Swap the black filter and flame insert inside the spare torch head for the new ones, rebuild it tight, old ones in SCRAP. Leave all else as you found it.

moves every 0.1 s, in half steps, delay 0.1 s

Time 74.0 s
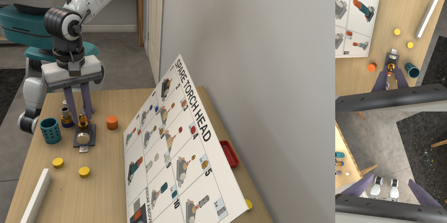C539 R329568423500600500405500532128e277514476 L445618384500600500411499455026e479525447

L500500500500608500500
L500500500500608500500
L500500500500608498500
L500500500500610500500
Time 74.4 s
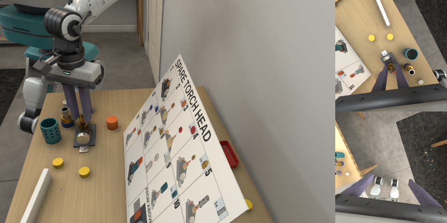C539 R329568423500600500405500532128e277514476 L445618384499600500403499525026e481529447

L500500500500610500500
L500500500500608500500
L500500500500608500500
L500500500500608500500
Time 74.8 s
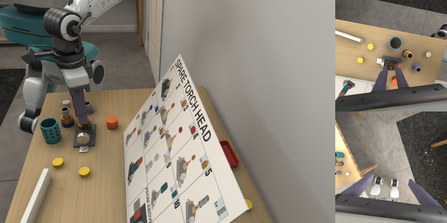C539 R329568423500600500405500532128e277514476 L445618384500600500461500592026e482531447

L500500500500608500500
L500500500500608500500
L500500500500608500500
L500500500500608500500
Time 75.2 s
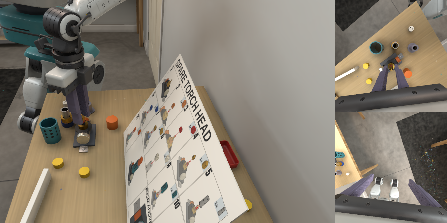C539 R329568423500600500405500532128e278514476 L445618384500600500541499591026e483533447

L500500500500608502500
L500502500500608502500
L500500500500610500500
L500500500500610500500
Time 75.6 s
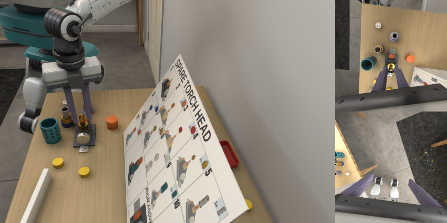C539 R330568423500600500405500532128e278514476 L445618384500600500594500533026e484535447

L500500500500602500474
L500500500500566500500
L500500500500526500500
L500500500500506500500
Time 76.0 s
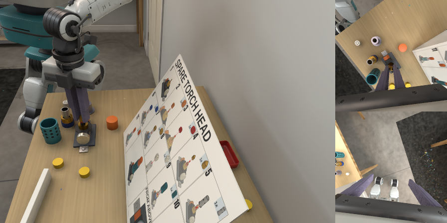C539 R329568423500600500405500532128e278514476 L445618384500600500596500473015e484536447

hold
hold
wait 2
L500500500500454500500
L500500500500408500500e502502502
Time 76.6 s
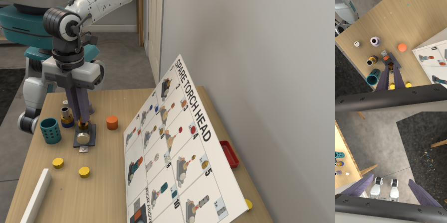C539 R329568423500600500405500532128e278514476 L445618384500600500597500476015e484536447

L500500500500392500500
L500500500500390500500
L500500500500390500500
L500500500500390500500
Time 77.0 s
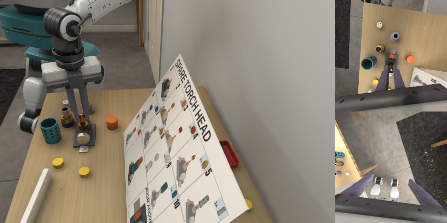C539 R329568423500600500405500532128e278514476 L445618384500600500584500554015e483535447

L500500500500390500500
L500500500500390500500
L500500500500390500500
L500500500500390500500
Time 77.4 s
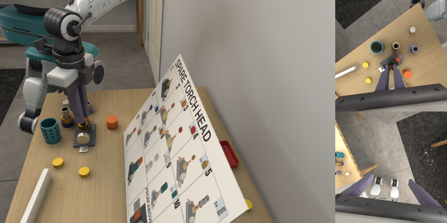C539 R329568423500600500405500532128e278514476 L445618384500600500517500599015e483533447

L500500500500390500500
L500500500500390500500
L500500500500390500500e498494500
L500500500500390498500
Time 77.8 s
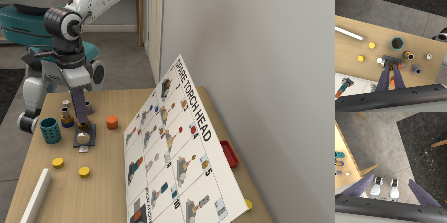C539 R329568423500600500405500532128e278514476 L445618384500600500439500579015e482531447

L500500500500390500500
L500500500500390500500
L500500500500390500500
L500500500500390500500
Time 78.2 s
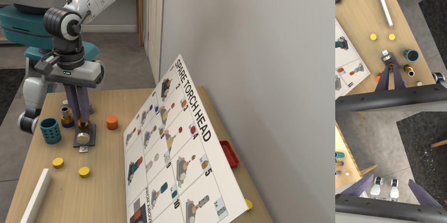C539 R329568423500600500405500532128e278514476 L445618384500600500400500508015e481528447

L500500500500390500500
L500500500500390500500
L500500500500390500500
L500500500500390500500
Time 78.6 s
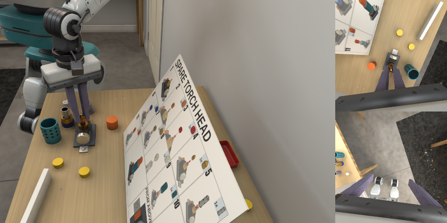C539 R329568423500600500405500532128e278514476 L445618384500600500420500440015e479525447

L500500500500390500500
L500500500500390500500
L500500500500390500500
L500500500500390500500
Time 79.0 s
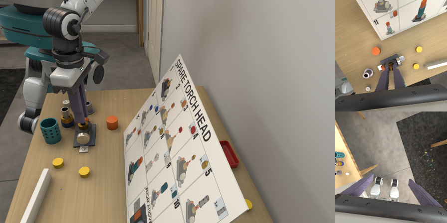C539 R329568423500600500405500532128e278514476 L445617384500600500501500400015e476520446

L500500500500390500500e474472497
L500500500500398500511
L500500500500434500500
L500500500500472500500
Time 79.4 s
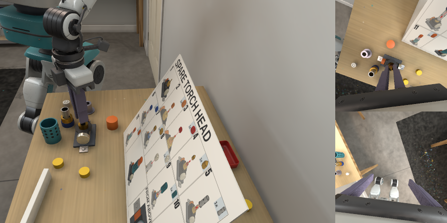C539 R329568423500600500405500532128e278514476 L445617384500600500570500428015e470515446

hold
hold
L500500500500500500500
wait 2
L500500500500546500500
L500500500500592500500
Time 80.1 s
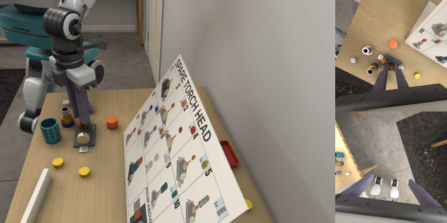C539 R329568423500600500405500532128e278514476 L445617384500600500574500433026e470514445

L500500500500610500500
L500500500500610500500
L500502500500610500500e516520501
L500502500500610500500
